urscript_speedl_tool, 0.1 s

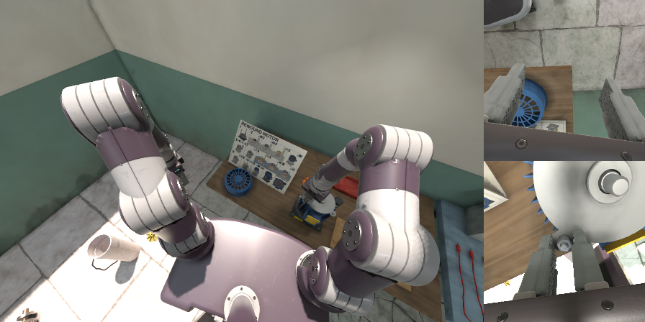R 305 715 285, 0 100 0, 65 0 -76, 21. L -274 617 346, 0 100 1, -72 0 69, 80. Base. Camera 914, 0 82 57, 100 0 0

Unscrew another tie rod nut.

speedl(in_tool([-0.002, 0.003, -0.002, -0.03, 0.00, 2.16]), a=5) # right
rq_move(199) # right
speedl(in_tool([0.000, 0.000, 0.000, 0.00, 0.00, 0.00]), a=5) # left
rq_move(38) # left
set_base([0.000, 0.000, 0.00])
